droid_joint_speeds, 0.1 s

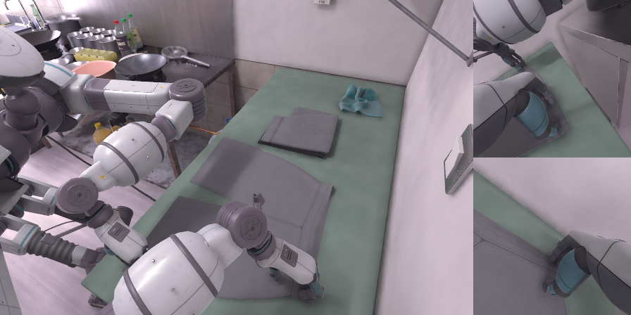R joints 112 52 -73 96 -133 80 -114, 880 -323 22, 1 -1 -100, 92 -38 1, 49, tips 21 23 153, 30 92 155, 6 93 154. L joints 124 0 -93 121 49 -94 99, 478 -285 21, 1 -1 -100, -93 38 -2, 50, tips 21 -23 153, 30 -93 154, 6 -93 154. Torso joints 269. Base. Camera 785 -590 697, -6 73 -68, 100 3 -5

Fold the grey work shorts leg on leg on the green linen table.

[0.00, 0.01, 0.00, 0.03, -0.01, 0.01, 0.02, 0.82, 0.011, 0.130, -0.030, 0.000, -0.075, -0.009, 0.000, -0.043, 0.000, 0.00, 0.00, 0.01, -0.01, 0.00, 0.00, -0.01, 0.83, 0.010, -0.124, -0.030, -0.001, 0.075, -0.020, 0.000, 0.042, -0.010, 0.000, 0.000, 0.000, 0.00]
